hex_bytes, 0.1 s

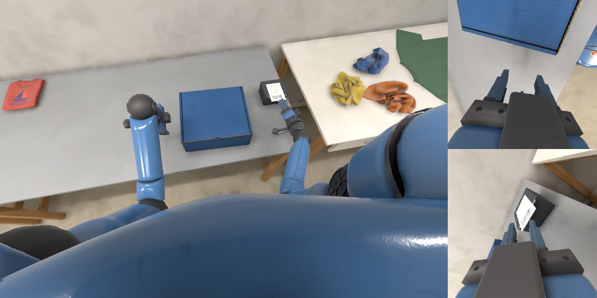R 291 728 560, -18 22 96, 62 79 -6, 30. L -244 641 387, -4 95 31, 13 31 -94, 57. Base. Camera 1629, 0 92 40, 100 0 0

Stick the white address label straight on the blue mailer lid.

7F78148168308198D6AF6800800800800800800655800800800
